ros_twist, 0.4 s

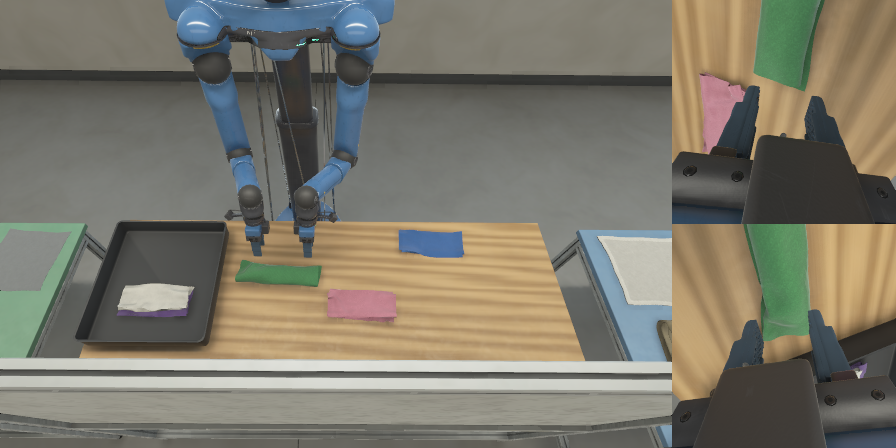R 460 -108 137, 30 0 -95, 95 -1 30, 45. L 463 68 136, 31 -1 -95, -95 2 -31, 46. Base. Camera 1087 158 1278, -54 1 -84, 0 100 1

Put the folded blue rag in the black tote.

right_twist: {linear: {x: 0.000, y: 0.000, z: 0.000}, angular: {x: 0.00, y: 0.00, z: 0.00}}
right_gripper: {position: 0.045}
left_twist: {linear: {x: 0.000, y: 0.000, z: 0.000}, angular: {x: 0.00, y: 0.00, z: 0.00}}
left_gripper: {position: 0.046}
cmd_vel: {linear: {x: -0.024, y: 0.270}, angular: {z: -0.004}}
